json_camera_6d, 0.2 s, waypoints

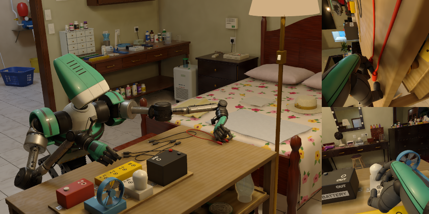R -165 214 1620, 80 53 27, 32 0 -95, 12, tips 17 28 106, 18 66 108, 6 43 74, -10 40 66, -21 39 60. L 347 181 2043, 51 78 -37, 77 -21 61, 11, tips 17 -28 106, 18 -65 108, 6 -44 74, -10 -40 66, -21 -39 60. Camera 815, -5 -95 -31
{"right": {"position": [-0.165, 0.214, 1.620], "rotation": [0.506, -0.846, 0.166, 0.317, 0.004, -0.949], "gripper": 0.012, "thumb": [0.017, 0.028, 0.106], "index": [0.018, 0.066, 0.108], "middle": [0.006, 0.043, 0.074], "ring": [-0.010, 0.040, 0.066], "little": [-0.021, 0.039, 0.060]}, "left": {"position": [0.347, 0.181, 2.043], "rotation": [-0.391, 0.594, 0.703, 0.767, -0.212, 0.606], "gripper": 0.011, "thumb": [0.017, -0.028, 0.106], "index": [0.018, -0.065, 0.108], "middle": [0.006, -0.044, 0.074], "ring": [-0.010, -0.040, 0.066], "little": [-0.021, -0.039, 0.060]}}

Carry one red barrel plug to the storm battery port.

{"right": {"position": [-0.165, 0.214, 1.619], "rotation": [0.507, -0.846, 0.165, 0.317, 0.004, -0.949], "gripper": 0.012, "thumb": [0.017, 0.028, 0.106], "index": [0.018, 0.066, 0.108], "middle": [0.006, 0.044, 0.074], "ring": [-0.010, 0.041, 0.066], "little": [-0.021, 0.039, 0.059]}, "left": {"position": [0.347, 0.186, 2.042], "rotation": [-0.382, 0.592, 0.710, 0.767, -0.225, 0.600], "gripper": 0.004, "thumb": [0.017, -0.033, 0.106], "index": [0.018, -0.060, 0.108], "middle": [0.006, -0.044, 0.074], "ring": [-0.009, -0.040, 0.066], "little": [-0.021, -0.039, 0.060]}}
